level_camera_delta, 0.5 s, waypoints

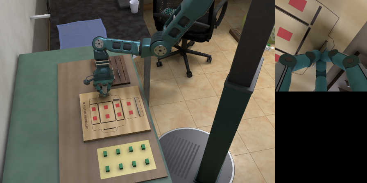R -165 968 945, -6 100 -1, -21 0 98, 0, tips 0 -9 152, 6 3 151, -5 3 152. Base. Camera 1016, 0 71 70, 100 0 0

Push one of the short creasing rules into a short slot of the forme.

R498502499502500493519t500521487i476486480m524486480 B500500500
